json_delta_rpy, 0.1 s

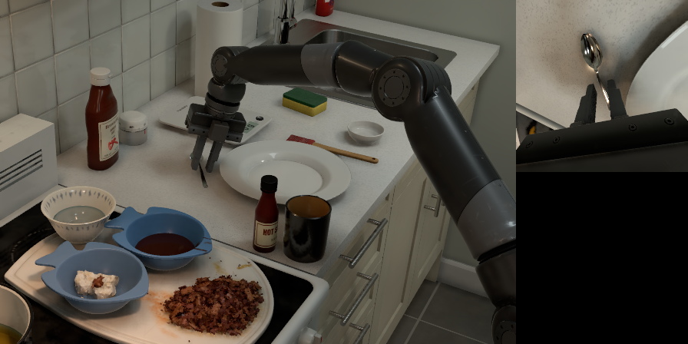R 375 -695 17, 24 -3 -97, -97 7 -24, 20. Camera 748 709 809, -29 -83 -48, -95 30 6

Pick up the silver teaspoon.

{"arm": {"position": {"x": 0.5, "y": 0.2, "z": -2.6}}}
